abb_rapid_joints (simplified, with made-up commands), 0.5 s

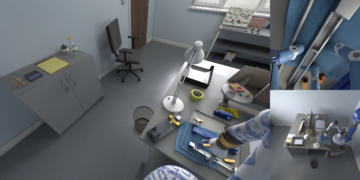R joints 10 32 0 128 -1 21 -7, 406 -68 23, -1 -1 -100, 100 -6 -1, 48, tips 0 -33 147, 28 16 146, -27 16 146. Torso joints 478. Base. Head 31 46. Camera 9 193 764, 59 36 -72, 52 -85 0
MoveAbsJ [10.5,31.8,-0.4,128.0,-0.8,20.6,-6.8], v10, fine, tool0;
g_MoveTo 48.2;
Set_thumb [0.0,-32.8,146.8];
Set_index [27.6,15.8,146.0];
Set_middle [-27.5,15.9,146.4];
Set_torso [477.9];
Set_base [0.0,0.0,0.0];
Set_head [31.5,45.8];

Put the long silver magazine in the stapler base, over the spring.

MoveAbsJ [10.4,33.6,-0.4,126.3,-0.8,20.6,-6.7], v20, fine, tool0;
g_MoveTo 49.0;
Set_index [27.8,16.0,146.1];
Set_middle [-27.7,16.0,146.4];
Set_base [0.1,0.0,0.0];
